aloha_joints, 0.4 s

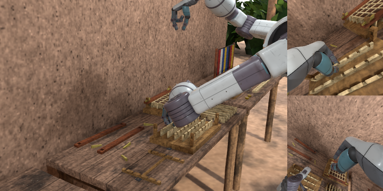R joints 100 40 -55 109 64 -104 55, 681 -126 607, 0 0 -100, 100 4 0, 9, tips 21 37 153, 24 79 155, 9 54 93. L joints 67 25 -82 98 22 -76 76, 670 -45 63, -3 0 -100, -100 2 3, 5, tips 20 -43 153, 30 -68 155, 6 -68 155. Torso joints 540. Base. Camera -139 1441 754, 54 -79 -30, -83 -56 0
[1.168, 0.442, -1.424, 1.714, 0.391, -1.331, 1.320, 0.04, 0.020, -0.043, 0.153, 0.030, -0.068, 0.155, 0.006, -0.068, 0.155, 1.749, 0.695, -0.965, 1.909, 1.119, -1.811, 0.961, 0.07, 0.021, 0.037, 0.153, 0.024, 0.079, 0.155, 0.009, 0.054, 0.093, 0.540, 0.000, 0.000, 0.000]

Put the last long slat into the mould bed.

[1.188, 0.448, -1.411, 1.742, 0.419, -1.363, 1.310, 0.07, 0.020, -0.041, 0.153, 0.030, -0.070, 0.155, 0.006, -0.070, 0.155, 1.545, 0.868, -0.911, 2.008, 1.182, -1.567, 0.671, 0.08, 0.021, 0.037, 0.153, 0.024, 0.079, 0.155, 0.009, 0.054, 0.093, 0.541, 0.000, 0.000, 0.000]
